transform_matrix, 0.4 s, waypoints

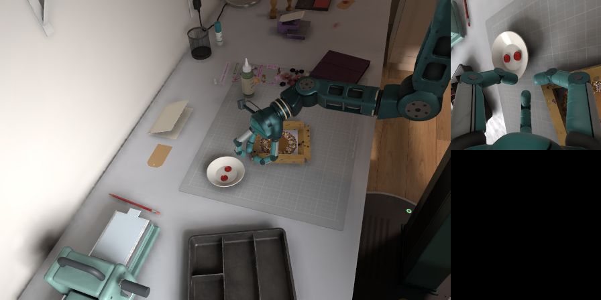R 469 118 796, 40 41 -82, -57 -59 -57, 30, tips 0 -24 136, 20 11 136, -20 12 136. Camera 228 733 1596, 29 -59 -75, -94 -33 -11
matrix: 0.717 -0.573 0.397 0.469 -0.697 -0.587 0.412 0.118 -0.003 -0.572 -0.820 0.796; gripper: 0.030; thumb: 0.000 -0.024 0.136; index: 0.020 0.011 0.136; middle: -0.020 0.012 0.136

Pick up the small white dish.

matrix: 0.720 -0.570 0.396 0.488 -0.694 -0.589 0.413 0.138 -0.002 -0.572 -0.820 0.757; gripper: 0.029; index: 0.020 0.012 0.137
